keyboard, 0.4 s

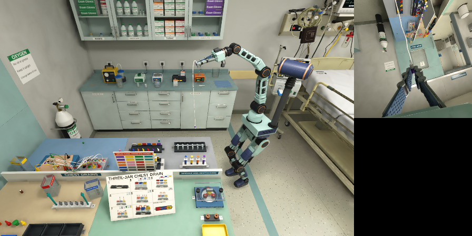R 156 416 1240, -93 31 -22, 24 1 -97, 9. Base. Camera 2056, 0 59 81, 100 0 0

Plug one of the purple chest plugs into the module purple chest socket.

> x9 B -17 -62 1.4
